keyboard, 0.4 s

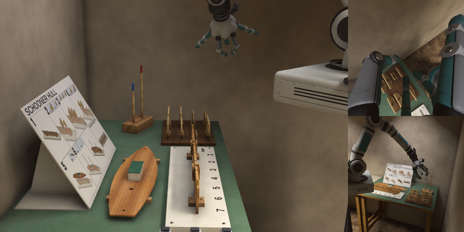R 207 184 1531, 26 80 54, 4 54 -84, 44, tips 0 -38 146, 113 -37 129, 15 21 147, -15 21 147, -113 -37 129. Base. Camera 517, 0 28 96, 100 -1 0

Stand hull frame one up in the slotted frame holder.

> a15 w14 i1 e14 j8 x22 thumb 0 14 1 middle -2 -2 1 ring 2 -2 1
